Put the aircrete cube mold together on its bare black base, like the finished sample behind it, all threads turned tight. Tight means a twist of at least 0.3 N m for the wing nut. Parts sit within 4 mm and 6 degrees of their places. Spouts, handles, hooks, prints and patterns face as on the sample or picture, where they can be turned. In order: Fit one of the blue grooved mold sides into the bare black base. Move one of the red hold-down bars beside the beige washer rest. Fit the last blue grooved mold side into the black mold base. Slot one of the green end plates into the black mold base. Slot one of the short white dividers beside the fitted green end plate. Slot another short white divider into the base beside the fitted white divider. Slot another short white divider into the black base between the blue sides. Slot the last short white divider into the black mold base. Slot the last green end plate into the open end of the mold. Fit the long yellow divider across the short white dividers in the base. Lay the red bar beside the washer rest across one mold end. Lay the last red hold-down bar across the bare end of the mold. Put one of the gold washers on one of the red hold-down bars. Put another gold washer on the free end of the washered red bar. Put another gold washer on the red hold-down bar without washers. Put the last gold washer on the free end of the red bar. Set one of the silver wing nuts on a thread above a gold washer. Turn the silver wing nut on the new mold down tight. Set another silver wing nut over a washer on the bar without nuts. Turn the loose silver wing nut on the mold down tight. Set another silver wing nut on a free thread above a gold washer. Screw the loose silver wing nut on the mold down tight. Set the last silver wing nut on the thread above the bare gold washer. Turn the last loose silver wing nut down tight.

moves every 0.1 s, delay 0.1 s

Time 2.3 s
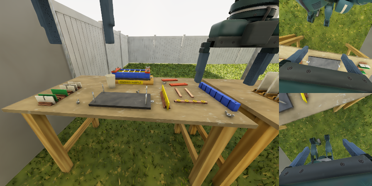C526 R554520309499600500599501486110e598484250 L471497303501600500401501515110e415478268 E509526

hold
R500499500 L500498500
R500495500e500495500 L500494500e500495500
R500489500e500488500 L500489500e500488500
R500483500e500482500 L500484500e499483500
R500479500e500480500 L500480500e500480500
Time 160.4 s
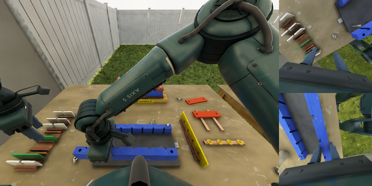C538 R472598285500600500499500400026e535503298 L407581295500600500569500427057e365541235 E500538

R514500506
R515500506
R515501506501500498500
R514501506
R510502504
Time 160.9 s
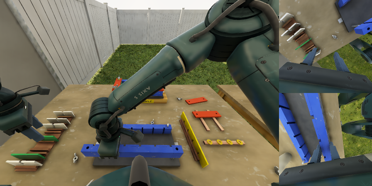C538 R478599288500600500499500400026e540502299 L407581295500600500569500427057e365541235 E500538

R504502502
R501503500
R500503500
R501503500
R500502500
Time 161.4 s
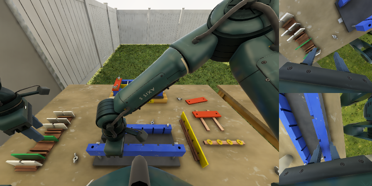C538 R481601289501600501500501400026e541503300 L407581296500600500569500427057e365541235 E500538

R500501499
hold
hold
hold
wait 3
R501498499499501499500
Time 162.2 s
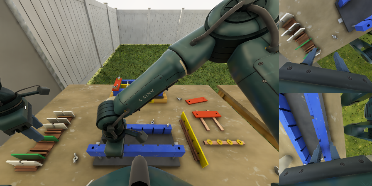C538 R481602289501600501500501400026e541503300 L407581295500600500569500427057e365541235 E500538

hold
hold
hold
R500501500
R499504501499501498500
R498507501498501498500
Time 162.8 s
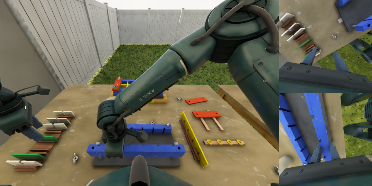C538 R481602289501600500500500400026e541504300 L407581296500600500569500427057e365541235 E500538

R498508501499501498500
R499508501
R499506501
R499503501
hold
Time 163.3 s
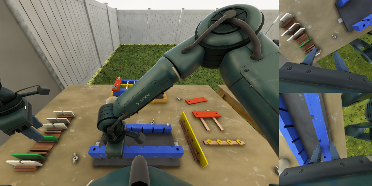C538 R480607290503600499500499400026e539507302 L407581296500600501569500427057e365541235 E500538

hold
hold
R499504500
R500510500
R500516500501501500500
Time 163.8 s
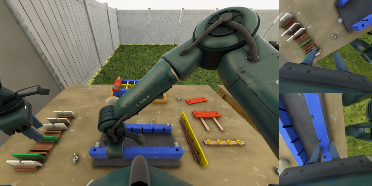C538 R480609290502600499499499400026e538508302 L407581296500600501569500427057e365541235 E500538

R500518499e496512504
R501518499501500500500e499518507
R501516499e503520509
R501511499e503516507
R500505499e503511505
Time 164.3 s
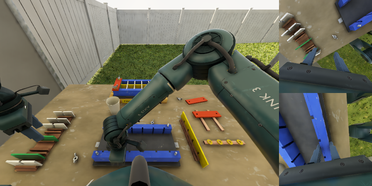C538 R481619289501600500499500400026e537515305 L407581296500600501569500427057e365541235 E500538

hold
R501500500500500499500
hold
hold
R501501499500500500510 L497503500500502500468
R500500499 L493506499500504500500
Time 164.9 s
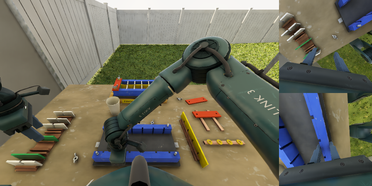C538 R481620289500600500499500400027e538519306 L407581296500600501568500427057e365541235 E500538

R500494500 L487512498500508500500
R500487500 L482517497500512500500
R500479500 L477521496500515500500
R502473500 L474524496500517500500
R515471500 L473525496500517500500
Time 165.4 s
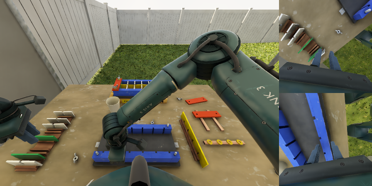C538 R481613289500600500499500400036e540516306 L398590294500600500552500415025e365544228 E500538

R529474501 L473525496500517500500
R542480502 L473524496500518500500e503507486
R550485503 L473525496500518500500
R552488503e553485490 L473525497501517500500
R553489502500500500500e555487486 L473525496501517500500
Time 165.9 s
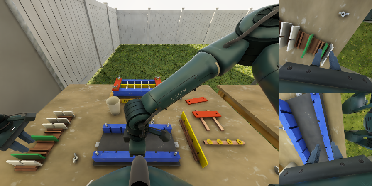C538 R500601291500600500499500400036e560506304 L383604292500600500522500402025e367547219 E500538

R552489502e557491482 L475522496500516500500
R553489503e560495476 L479519497500514501500
R553489503e560499471 L485514498500510501500
R553488503e561503465 L491508499500506500500
R552488503500500500500e562514460 L496503499500503500500
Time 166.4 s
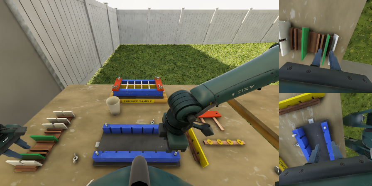C538 R529595292500600501499501400036e591502292 L372614290500600500498500400025e368547216 E500538

R551489503e564531457
R552489504e560541452 L500500500
R552489504500499499500e551543448
R552489504
R553489505500500499500
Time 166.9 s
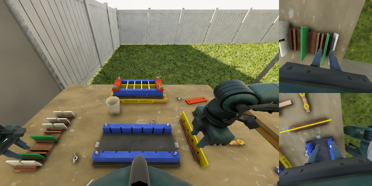C538 R557589294499600501500501400036e624518267 L371614290500600500496500400025e367547216 E500538

R553488505
R553488505
R550489505
R545491504
R533493503500500499500
